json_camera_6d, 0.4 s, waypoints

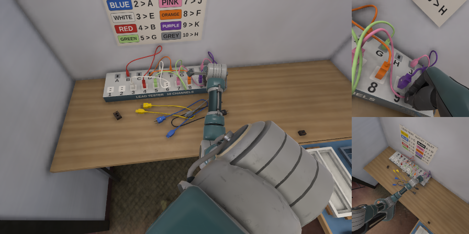R 156 -182 864, 4 44 89, 6 -89 44, 0, tips 13 40 125, 17 47 124, 6 43 71, -10 40 62, -21 39 57. Base. Head -45 57. Camera 693, 0 -54 -84
{"arm": {"position": [0.156, -0.182, 0.864], "rotation": [-0.998, -0.037, 0.058, 0.059, -0.895, 0.442], "gripper": 0.000, "thumb": [0.013, 0.040, 0.125], "index": [0.017, 0.047, 0.124], "middle": [0.006, 0.043, 0.071], "ring": [-0.010, 0.040, 0.062], "little": [-0.021, 0.039, 0.057]}, "base": [0.000, 0.000, 0.000], "head": [-0.783, 1.001]}

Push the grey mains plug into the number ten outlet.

{"arm": {"position": [0.155, -0.180, 0.862], "rotation": [-0.991, -0.108, 0.080, 0.132, -0.882, 0.452], "gripper": 0.000, "thumb": [0.016, 0.047, 0.122], "index": [0.018, 0.044, 0.122], "middle": [0.006, 0.043, 0.071], "ring": [-0.010, 0.040, 0.061], "little": [-0.021, 0.040, 0.057]}, "base": [0.000, 0.000, 0.000], "head": [-0.782, 1.001]}
